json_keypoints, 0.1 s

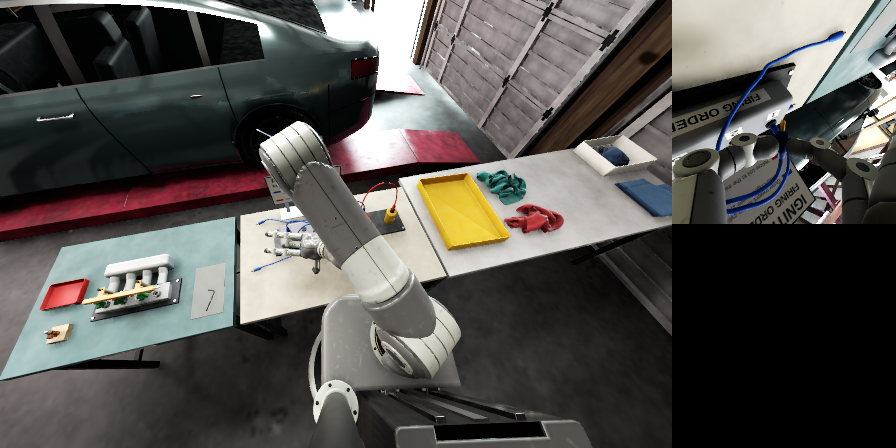R 448 307 847, 50 68 -54, -36 73 58, 7, tips 0 -18 157, 30 126 156, 0 12 158, -30 125 156. Base. Camera 9 155 1652, 54 -2 -84, -3 -100 0
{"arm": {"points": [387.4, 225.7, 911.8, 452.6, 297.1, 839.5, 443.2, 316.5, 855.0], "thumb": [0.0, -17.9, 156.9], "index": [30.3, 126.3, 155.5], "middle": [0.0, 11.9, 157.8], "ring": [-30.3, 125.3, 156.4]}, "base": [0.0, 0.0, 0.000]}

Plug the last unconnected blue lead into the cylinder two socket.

{"arm": {"points": [404.4, 210.4, 909.4, 475.1, 286.2, 848.1, 464.8, 300.6, 857.4], "thumb": [0.0, -5.2, 149.4], "index": [30.3, 126.5, 155.5], "middle": [0.0, -7.1, 145.6], "ring": [-30.3, 125.2, 156.6]}, "base": [-0.2, 0.0, 0.000]}
